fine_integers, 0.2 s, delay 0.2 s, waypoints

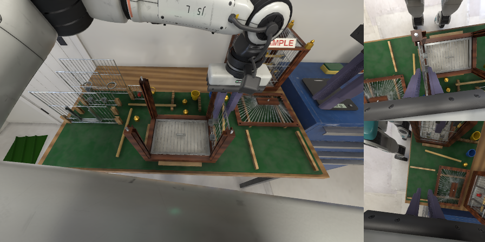R 403 -318 1102, 0 1 -100, 100 9 0, 20. L 403 -86 1004, 0 0 -100, -9 100 0, 22. Base. Head 7 57. Camera 139 8 1349, 54 7 -84, 12 -99 0
40312,-31770,110178,-21144,-23174,-51,2028,40265,-8568,100429,1485,-31365,-66,2194,0,0,0,1218,9984

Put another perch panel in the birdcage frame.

40311,-31762,110122,-21094,-23325,-31,2028,40278,-8474,105299,1492,-31357,74,2194,0,4,2,1201,9977
